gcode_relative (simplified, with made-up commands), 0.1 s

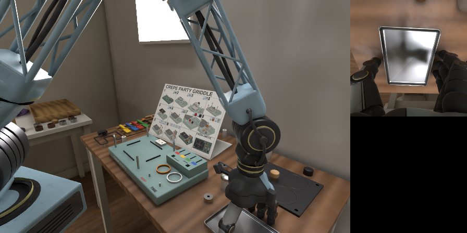R 332 -479 22, -1 0 -100, 86 -51 -1, 146, tips 0 -86 176, 30 84 178, 0 83 178, -30 83 178. Base. Camera -105 -478 484, 87 36 -34, 38 -93 -3

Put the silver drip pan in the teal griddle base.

G91 G1 X0.0 Y0.0 Z0.0 A0.0 B0.0 C0.0 S146.0
